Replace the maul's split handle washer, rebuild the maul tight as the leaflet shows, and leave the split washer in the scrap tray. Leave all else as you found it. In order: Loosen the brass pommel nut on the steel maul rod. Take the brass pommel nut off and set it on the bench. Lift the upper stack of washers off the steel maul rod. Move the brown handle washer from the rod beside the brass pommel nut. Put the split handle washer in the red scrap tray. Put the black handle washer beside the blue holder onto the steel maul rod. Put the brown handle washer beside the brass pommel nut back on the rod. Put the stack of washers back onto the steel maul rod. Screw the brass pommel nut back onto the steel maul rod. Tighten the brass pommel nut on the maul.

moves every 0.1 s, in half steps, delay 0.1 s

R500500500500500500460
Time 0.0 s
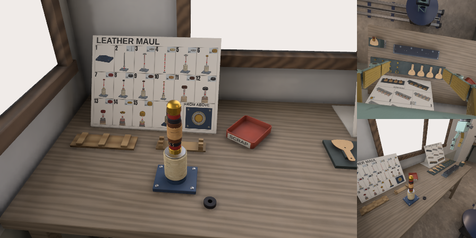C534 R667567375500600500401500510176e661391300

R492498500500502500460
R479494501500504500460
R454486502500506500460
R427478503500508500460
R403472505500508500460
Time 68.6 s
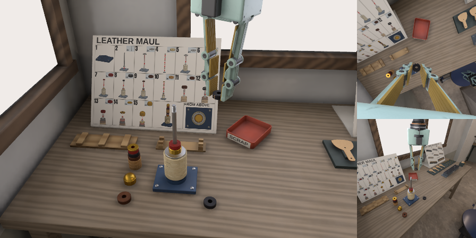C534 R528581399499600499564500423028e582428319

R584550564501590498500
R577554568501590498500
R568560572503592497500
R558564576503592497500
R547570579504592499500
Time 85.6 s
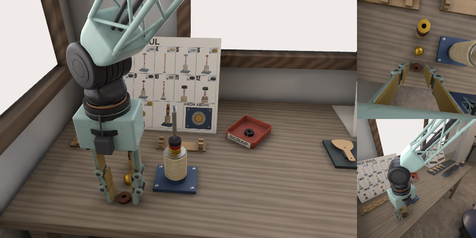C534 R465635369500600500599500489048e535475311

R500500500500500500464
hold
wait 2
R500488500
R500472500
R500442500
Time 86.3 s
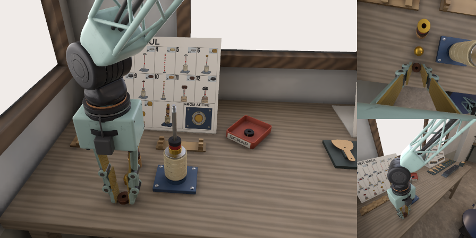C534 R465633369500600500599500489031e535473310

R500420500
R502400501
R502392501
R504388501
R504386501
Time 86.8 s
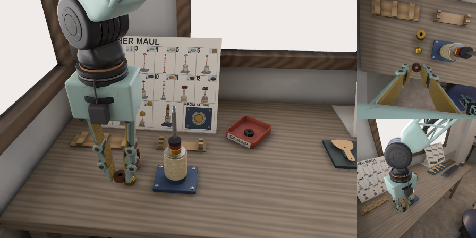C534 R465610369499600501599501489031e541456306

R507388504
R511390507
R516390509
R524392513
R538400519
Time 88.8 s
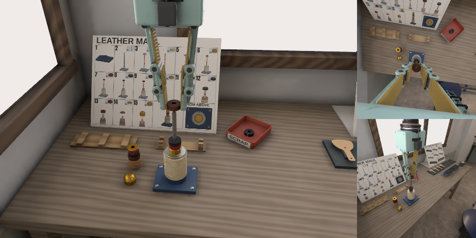C534 R497578384500600500599500489031e564432310

R500508500
R500522500
R498544499
R498558499
R500570500
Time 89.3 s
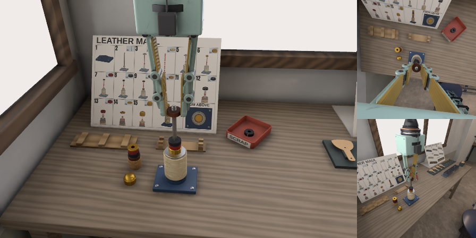C534 R497586384501600499599499489031e562436312

R500570500
R500558500
R500544500
R500528500
R501518498
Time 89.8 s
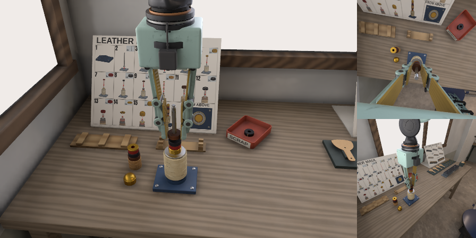C534 R497599384500600500599500489031e560443315

hold
R500502500
hold
hold
hold
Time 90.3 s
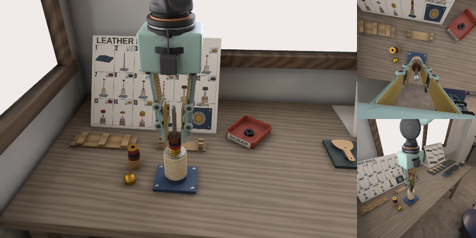C534 R497600384500600500599500489031e559444315

R500500500500500500518
hold
hold
hold
hold
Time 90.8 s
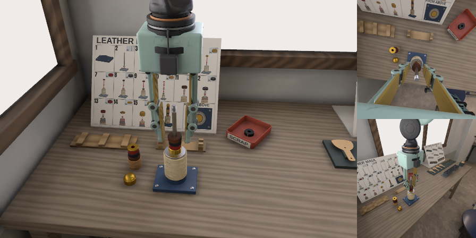C534 R497600384500600500599500489049e559444315

hold
R500498500
R500486500
R500470500
R500444500
R500424500
R500410500
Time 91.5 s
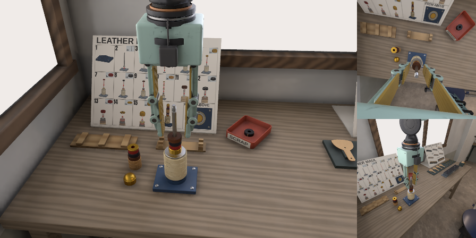C534 R497592384500600500599500489049e562438312

R498412501
R478426511
R457446522
R430472535
R416496544
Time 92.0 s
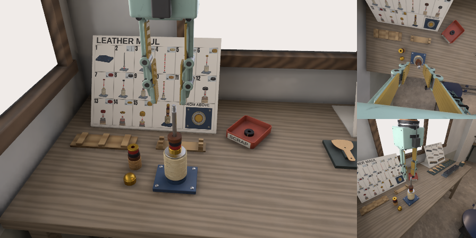C534 R491573387500600500599500489049e561436311

R411526544
R421552541
R438576531
R454592523
R469602516
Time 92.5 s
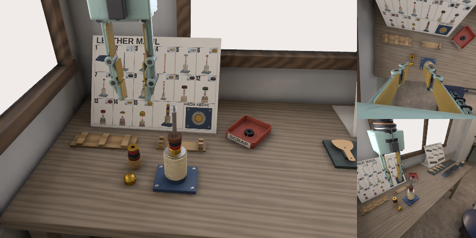C534 R473580396502600498599498489049e550459317

R478604511
R488600505
R493592502
R498572501
R500552500
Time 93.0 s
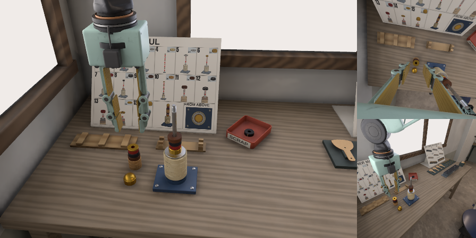C534 R468607399501600499599499489049e544479322

R500526500
R499514502
R500506500
hold
hold
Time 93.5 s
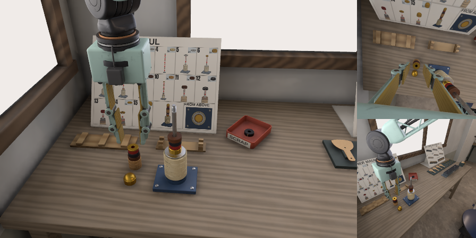C534 R468613399500600500599500489049e544480322

hold
R499512498
R499526498
R501550498
R500568500
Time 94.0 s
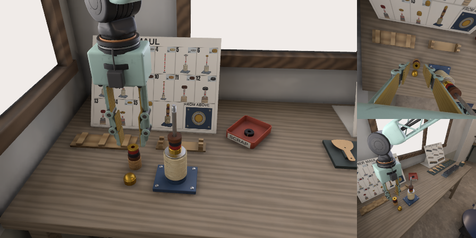C534 R468616398500600500599500489049e543483323

R500578500
R500576500
R500556500
R500536500
R500514500
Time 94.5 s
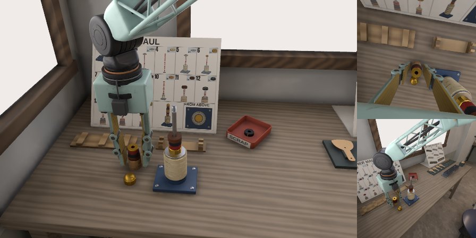C534 R468633398501600499599499489049e541493325

R500504500
hold
R500500500502500501460
R500500500500500500460
R500500500500500500460
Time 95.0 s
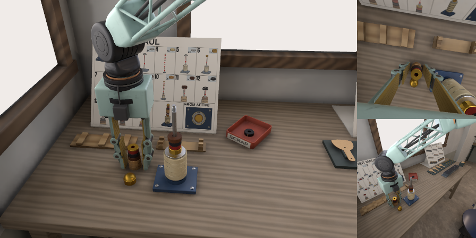C534 R468635398500600500599500489049e541493325

hold
R500500500500500500462
hold
hold
hold
R500488500
